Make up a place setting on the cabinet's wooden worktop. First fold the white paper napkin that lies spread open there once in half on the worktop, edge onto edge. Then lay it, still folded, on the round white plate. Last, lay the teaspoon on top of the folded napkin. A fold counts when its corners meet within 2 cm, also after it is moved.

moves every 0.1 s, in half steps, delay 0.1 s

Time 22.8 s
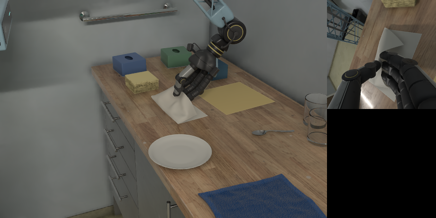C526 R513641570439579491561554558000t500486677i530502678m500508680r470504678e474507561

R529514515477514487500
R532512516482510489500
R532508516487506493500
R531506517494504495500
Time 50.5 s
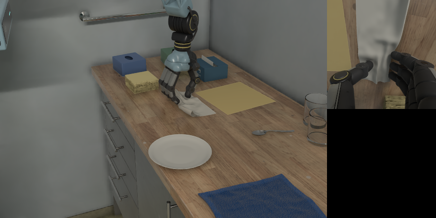C526 R513650585497600498411496454043t500465676i530532678m500532678r470532678e474487535

R496486498m500501500
R496476498
R493466498
R492462496
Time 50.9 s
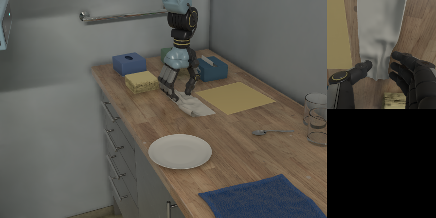C526 R512647585497600498411496454046t500464676i530533678m500533678r470533678e473484534

R494460495
R495468496
R497482500
hold
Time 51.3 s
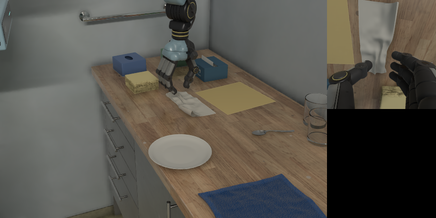C526 R511639584497600498411496454046t500464676i530533678m500533678r470533678e470478532

hold
hold
R507498490499514498500
R514498479499532498500
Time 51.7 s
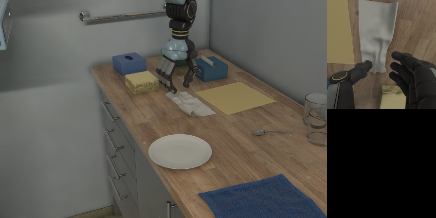C526 R511639584497600498411496454046t500464676i530533678m500533678r470533678e470477532

R521496469499550496500
R526496458499562496500
R527494457499568496500
R529496455498568497500
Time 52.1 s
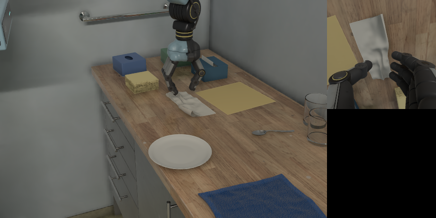C526 R516638577499600499400498491046t500464676i530533678m500533678r470533678e469475532

R530496457496568495500
R530496457496568495500
R527496457496568495500e493490520
R529496455496568495500e494494522
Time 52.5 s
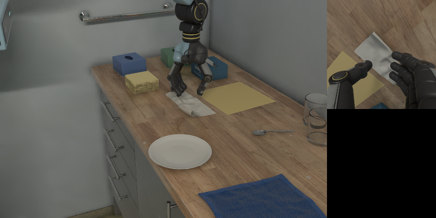C526 R522638568501600497409502541046t500464676i530533678m500533678r470533678e468473534

R530494457498568494500e495496519
R528496458499568496500e497498515
R525502461498566497500e500506520
R522516466498560497500
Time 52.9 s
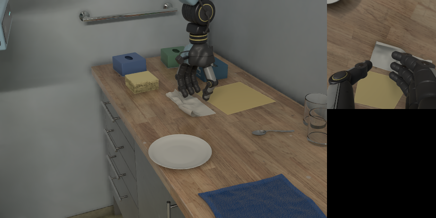C526 R528637559502600496440505580046t500464676i530533678m500533678r470533678e467472537

R514540479498538497500
R507558487
R501554494
R503536498
